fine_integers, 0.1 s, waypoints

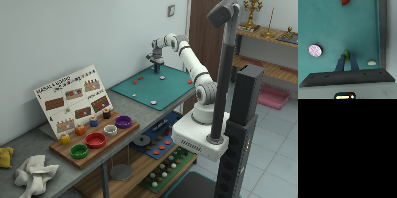R 679 -362 17, 0 0 -100, 99 -16 0, 17. Base. Camera -558 1335 1043, 52 -68 -52, -79 -61 1
67882,-36227,1688,-23947,-20287,32,1678,0,0,0

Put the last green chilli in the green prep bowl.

67869,-36232,1726,-23972,-20312,6,1378,20,-6,6
